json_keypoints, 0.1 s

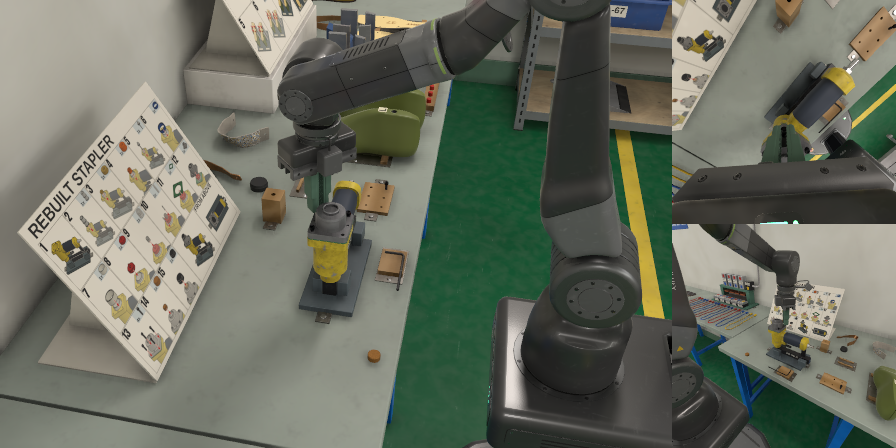R 472 -85 976, 0 0 -100, -71 -70 0, 7. Base. Camera 261 821 1673, 15 -77 -62, -98 -20 1
{"arm": {"points": [472.5, -85.1, 1096.2, 481.9, -75.6, 976.2, 462.6, -94.6, 976.3]}, "base": [0.0, 0.0, 0.000]}

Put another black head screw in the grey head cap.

{"arm": {"points": [472.2, -85.0, 1095.8, 486.9, -70.4, 975.7, 457.0, -99.9, 975.8]}}
